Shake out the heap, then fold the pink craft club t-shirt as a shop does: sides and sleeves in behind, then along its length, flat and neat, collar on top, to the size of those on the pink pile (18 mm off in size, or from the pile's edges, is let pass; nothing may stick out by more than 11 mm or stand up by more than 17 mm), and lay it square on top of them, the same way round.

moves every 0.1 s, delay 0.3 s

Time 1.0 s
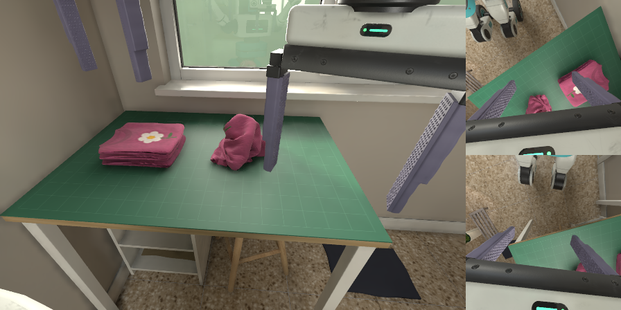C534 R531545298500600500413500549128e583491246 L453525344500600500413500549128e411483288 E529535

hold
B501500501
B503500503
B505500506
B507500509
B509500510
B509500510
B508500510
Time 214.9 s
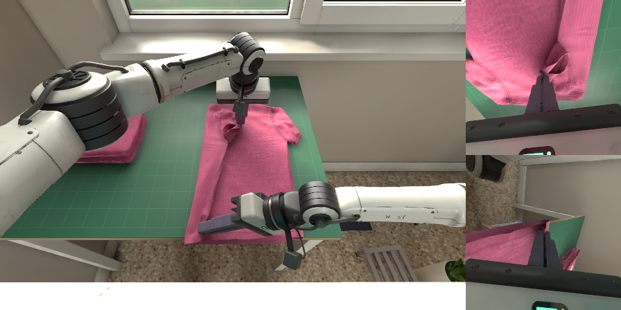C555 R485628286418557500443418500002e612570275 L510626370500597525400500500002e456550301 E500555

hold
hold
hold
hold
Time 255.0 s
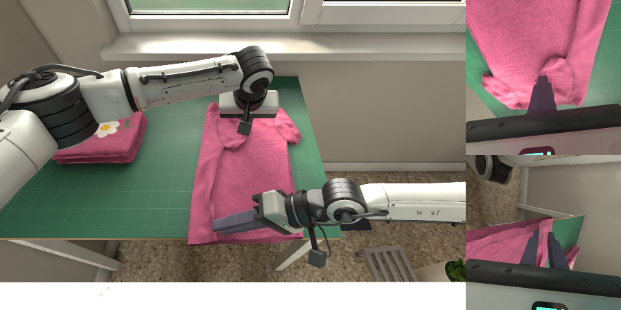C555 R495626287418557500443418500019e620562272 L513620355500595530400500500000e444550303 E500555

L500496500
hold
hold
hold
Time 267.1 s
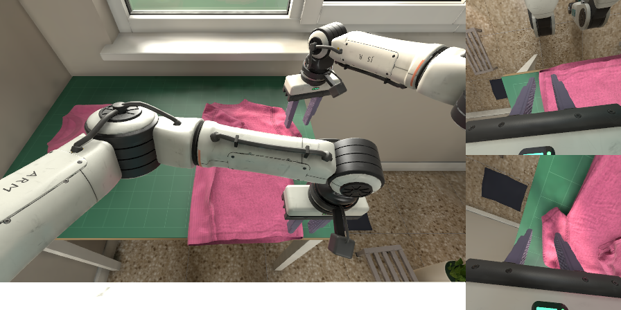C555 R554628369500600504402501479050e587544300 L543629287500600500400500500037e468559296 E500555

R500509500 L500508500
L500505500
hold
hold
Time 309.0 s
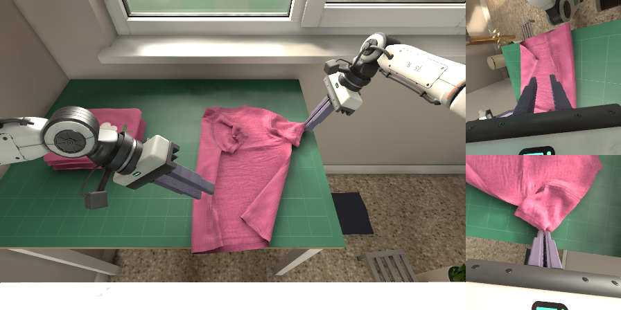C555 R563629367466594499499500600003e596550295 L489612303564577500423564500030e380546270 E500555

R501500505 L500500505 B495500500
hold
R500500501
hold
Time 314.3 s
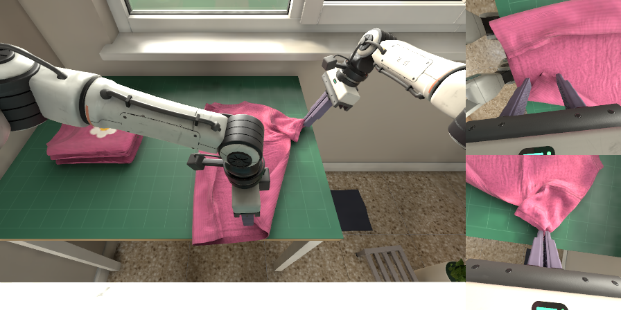C555 R563629371466594500500500600003e591550297 L513630299509600500500500600058e435543303 E500555

hold
hold
hold
L500500500500500500495
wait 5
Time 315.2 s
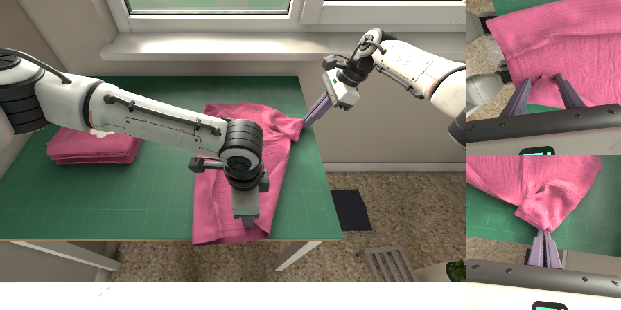C555 R563629371466594500500500600003e591550297 L513631298509600500500500600058e435543303 E500555

L500500500500500500490
L500500500500500500490
hold
hold
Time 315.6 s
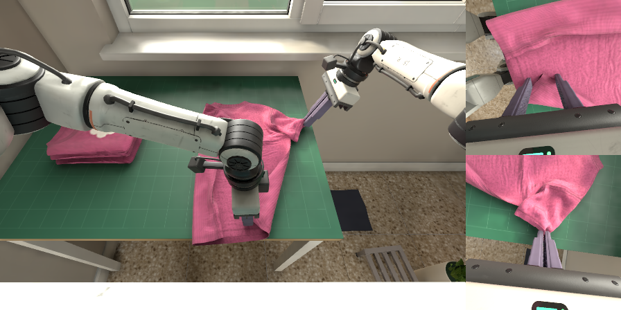C555 R563629371466594500500500600003e591550297 L513631298509600500500500600044e435543303 E500555

L500500500500500500490
hold
hold
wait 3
L500500500500500500490
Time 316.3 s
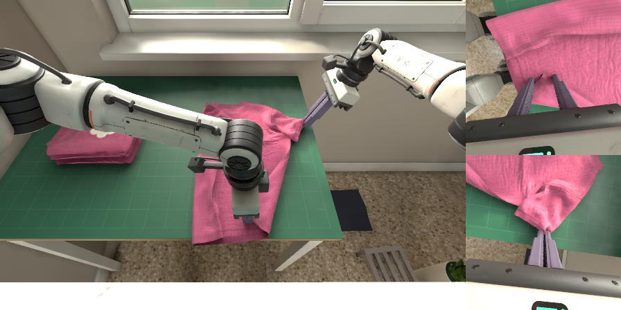C555 R563629371466594500500500600003e591550297 L513631298509600500500500600033e435543303 E500555

hold
hold
hold
L500500500500500500490
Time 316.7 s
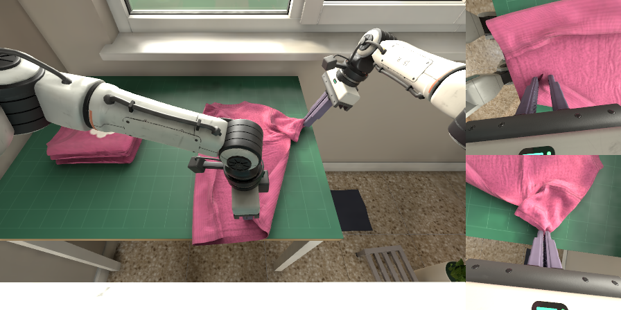C555 R563629371466594500500500600003e591550297 L513631298509600500500500600023e435543303 E500555

hold
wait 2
L500500500500500500493
hold
L500500500500500500503
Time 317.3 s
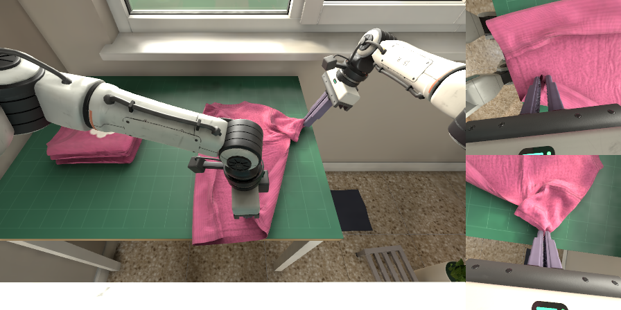C555 R563629371466594500500500600003e591550297 L513631298509600500500500600013e435543303 E500555

hold
L500500500500500500495
hold
hold
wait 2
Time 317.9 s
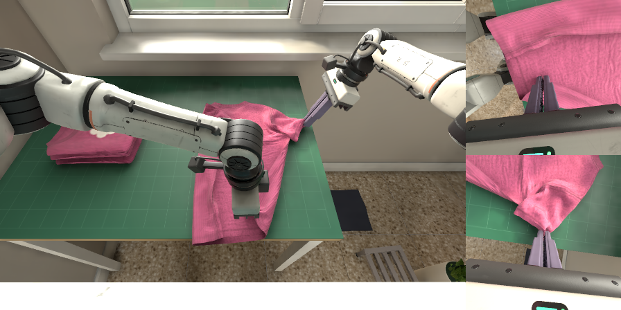C555 R563629371466594500500500600003e591550297 L513631298509600500500500600003e435543303 E500555

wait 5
L501498499
L502495498500498501500
L503492497500497501500
L503491497500497501500
L504490497500497502500
L504490496500496502500
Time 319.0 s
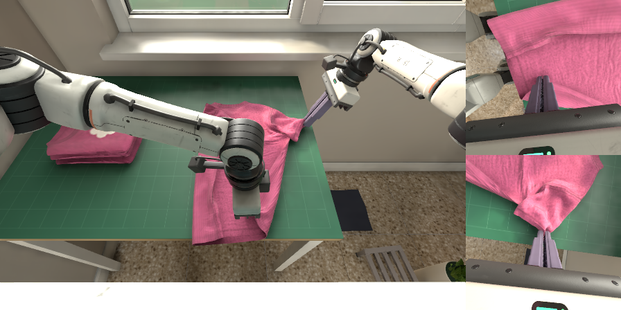C555 R563629371466594500500500600003e591550297 L513630298508600500498500600003e436542304 E500555

L503492497500496501500
L502494498499498501500
hold
hold
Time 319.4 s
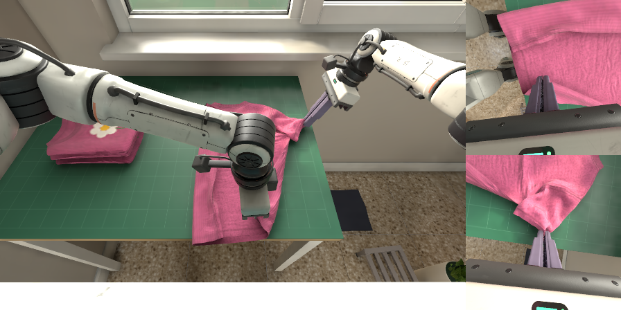C555 R563629371466594500500500600003e591550297 L515626296506600500493500600003e438540304 E500555

hold
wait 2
L502499499500498500500
R500500499 L504497498500497499500
R500499499 L506496498500495499500
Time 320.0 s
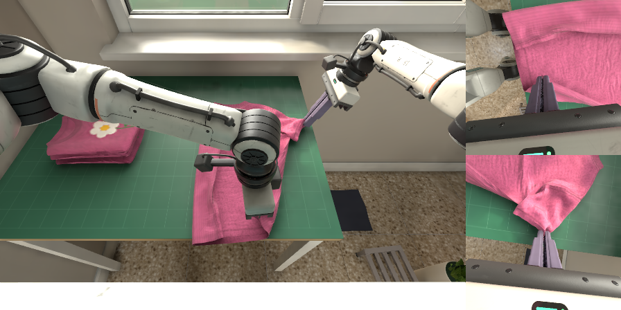C555 R563629371466594500500500600003e591550297 L515625296505600500492501600003e439540304 E500555

R500499498 L508494497500493499500
R499499498 L511493496499492499500
R500499498 L513493495499491498500
R499499497 L513494494499490498500
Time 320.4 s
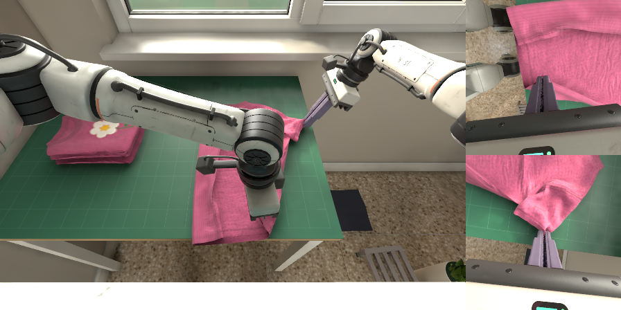C555 R563629370466594500500500600003e592550297 L518623295506600500484501599003e441540304 E500555

R499499497 L512495493499490498500
R500499497 L511497493499490498500
R500499497 L511498493499490498500
R499500497 L511499493499490498500
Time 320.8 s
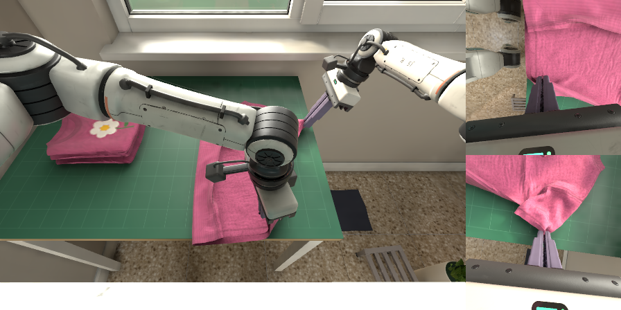C555 R562628369466594500500500600003e594550296 L523620293509600500471503596003e444540304 E500555

R499500497 L510500492499490499500e508498500
R499500497 L509500491499489499500e508498500
R500500497 L509500490499489499500
R499500497 L509501490498490499500
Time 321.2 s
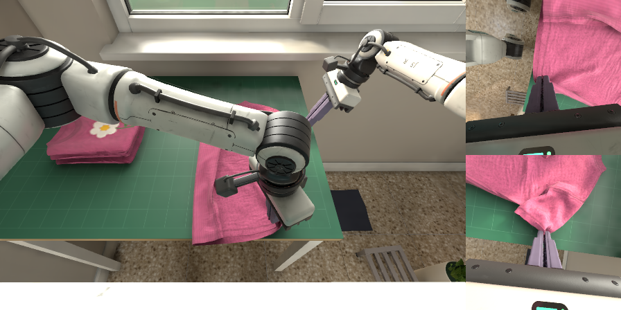C555 R562628368466594500500500600003e596550295 L528620289511599500457505590003e447540304 E500555

R499500497 L508502490498491499500
R499501497 L507503491499492499500
R500501497 L505503491499493499500
L503503493499494499500
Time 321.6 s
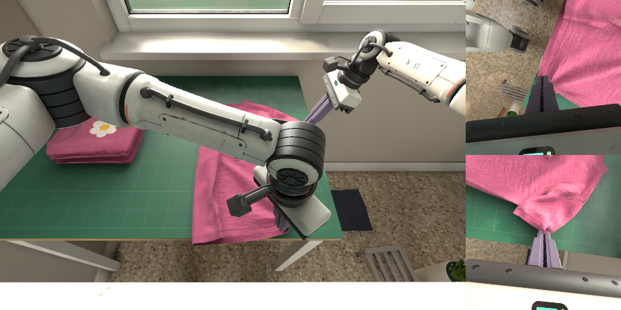C555 R562628367466594500499500600003e598550294 L531620285513599500443508582003e451541304 E500555

R499500499 L502502496
L501501498500498500500
L501500500500499500500
hold
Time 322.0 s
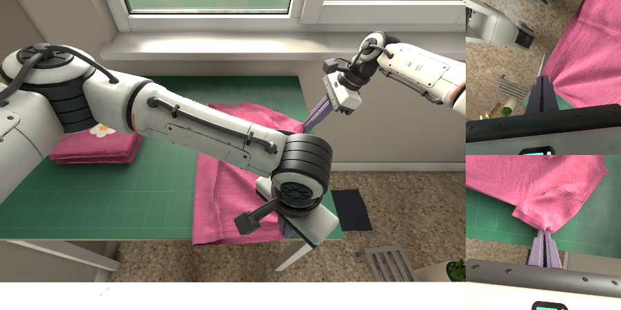C555 R561628366466594500499500600003e599550294 L533621282514599500437509577003e452543303 E500555

L500500500
hold
R500500500500500500505
hold
R500500500500500500512
hold
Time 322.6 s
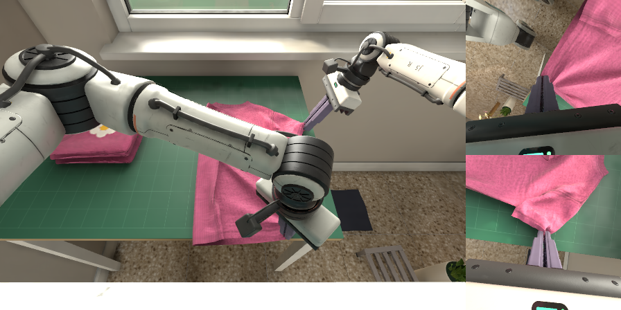C555 R561628366466594500500500600003e599550294 L533621282514599500436509576003e453543303 E500555

hold
hold
R500500500500500500509
hold
R500500500500500500506
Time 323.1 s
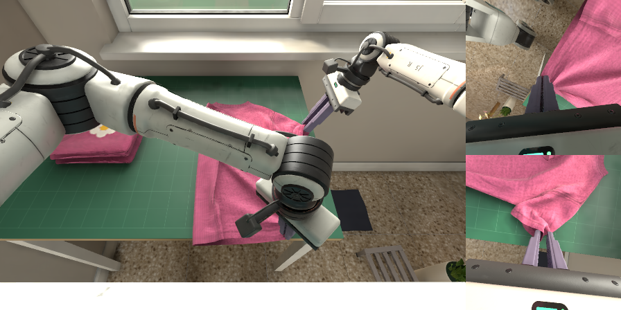C555 R561628366466594500500500600015e599550294 L533621282514599500436509576003e453543303 E500555

hold
hold
hold
hold
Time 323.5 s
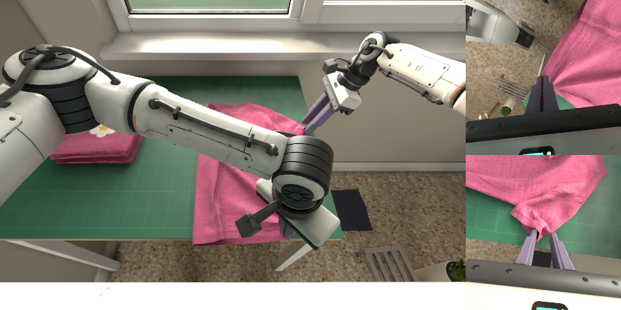C555 R561628366466594500500500600030e599550294 L533621282514599500436509576003e453543303 E500555

hold
R501498500501499499500
R503495500501497498503
R505491500502495497500
R506489500502493496506
R507489500503490495500
R505489500503488495500
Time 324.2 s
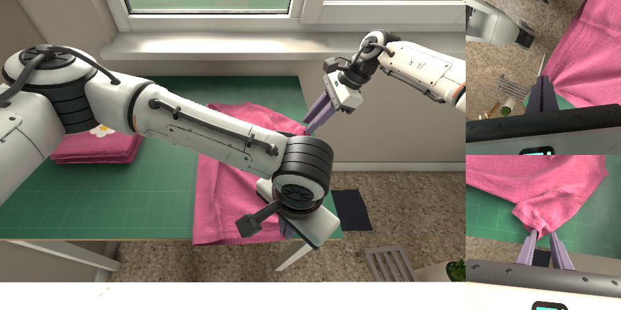C555 R562627366468595500497499600030e600549294 L533621282514599500436509576003e453543303 E500555

R503491500503485495500
R501493499503483496503
R500495499503483496500
R500495499503483496500
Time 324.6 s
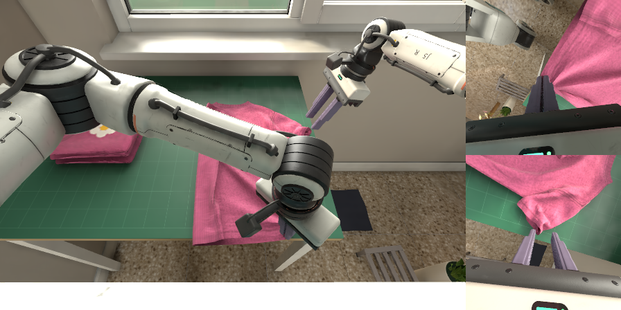C555 R565622366476597499477495597036e600545294 L533621282514599500436509576003e453543303 E500555

R499496499503482496500
R499497499504482497503
R498497499503483497500
R499498500503483496500
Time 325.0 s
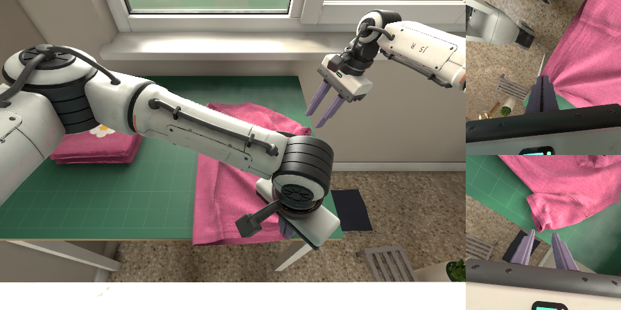C555 R565619365482598498452493587039e599543295 L533621282514599500436509576003e453543303 E500555

R498499500503482496500
R498499499503482496500
R498500499503483497500
R498501499502483497500
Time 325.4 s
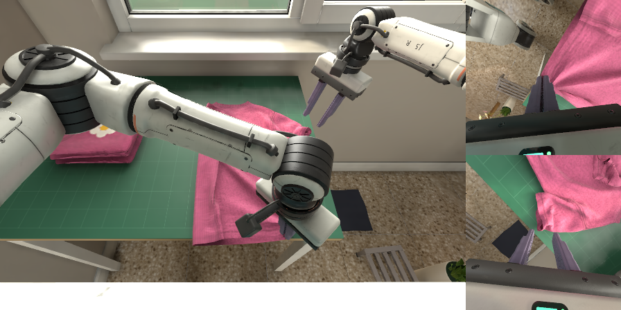C555 R564619365487599499430492571042e598542296 L533621282514599500436509576003e453543303 E500555

R498502499501482497500
R498502499500482497500
R498502499501482497500
R497503500501483497500
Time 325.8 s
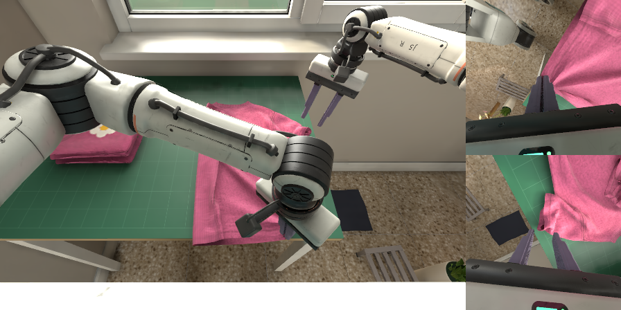C555 R563619365492600500413494550042e597542296 L533621282514599500436509576003e453543303 E500555

R497504500501484497500
R498504500501486497500
R498503500501488498500
R498503500500490499500
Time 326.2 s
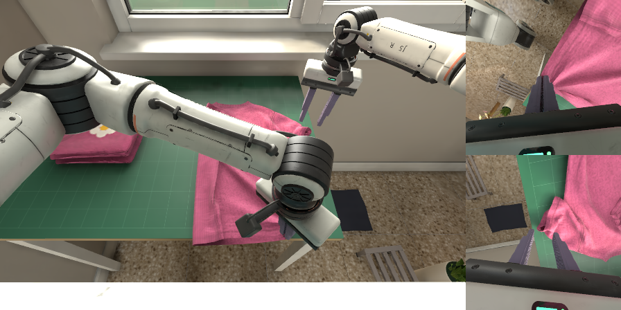C555 R562620364497600499404497528042e595542297 L533621282514599500436509576003e453543303 E500555

R499503500500493499500
R499502500500496499500
hold
R500500500500499500500
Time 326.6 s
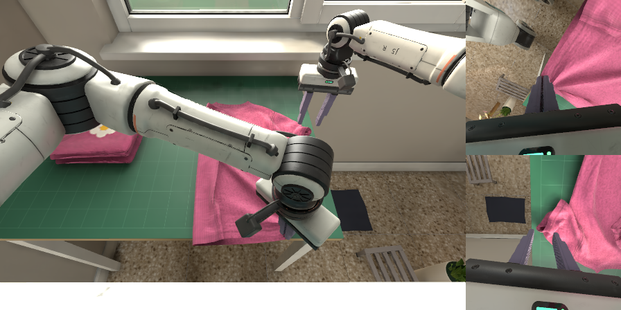C555 R561621364500600500401500510042e594542298 L533621282514599500436509576003e453543303 E500555

hold
hold
hold
hold
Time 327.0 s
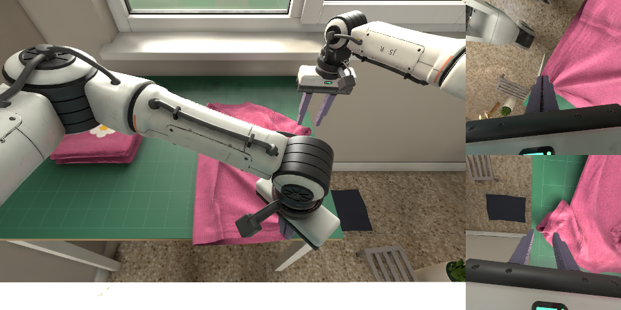C555 R561622364500600500400500508042e593542298 L533621282514599500436509576003e453543303 E500555

R501502498500501500500
R501504497
R501506495500502500500
R501508494500503500500
R501510495500503500500
R500510497500503500500
